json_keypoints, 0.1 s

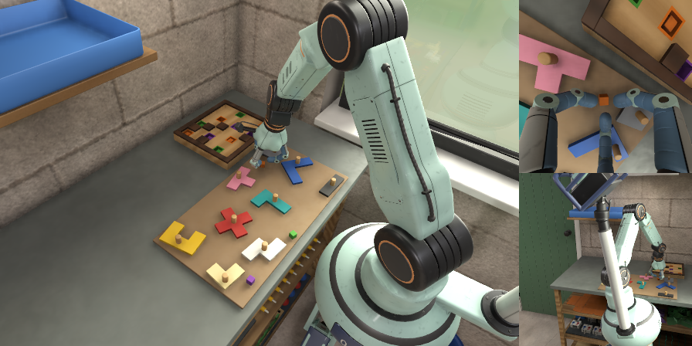R -277 -448 35, -6 -20 -98, -100 5 5, 25, tips 0 -21 133, 18 10 132, -18 10 132. Base. Camera 430 -88 737, -64 -33 -69, -51 86 7
{"arm": {"points": [-270.1, -423.5, 152.1, -254.8, -448.8, 33.7, -300.0, -446.3, 36.0], "thumb": [0.0, -21.1, 132.7], "index": [17.9, 10.2, 132.3], "middle": [-17.6, 10.1, 132.4]}, "base": [0.0, 0.0, 0.000]}

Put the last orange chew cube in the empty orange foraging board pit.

{"arm": {"points": [-268.2, -423.1, 149.0, -253.6, -448.7, 30.5, -299.4, -446.2, 33.2], "thumb": [0.0, -20.7, 132.7], "index": [18.0, 10.3, 132.2], "middle": [-18.4, 10.9, 133.2]}, "base": [0.2, 0.2, 0.000]}
